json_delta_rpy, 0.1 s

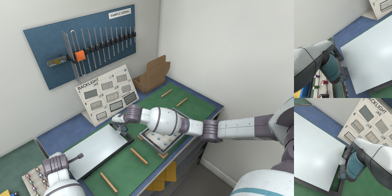R 778 46 882, 0 0 -100, 100 0 -1, 14, tips 24 33 133, 26 81 135, 9 54 87. L 784 414 882, 0 -1 -100, -100 1 0, 14, tips 24 -33 133, 26 -81 135, 9 -53 87. Base. Camera 162 448 1783, 52 -54 -65, -71 -70 1

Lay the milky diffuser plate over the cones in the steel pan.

{"right": {"position": {"x": 0.1, "y": 0.2, "z": 3.5}, "grip": 0.09, "middle": {"middle_x": 0.0, "middle_y": 0.0, "middle_z": -0.9}}, "left": {"position": {"x": 0.4, "y": -0.2, "z": 3.1}, "grip": 0.08}}
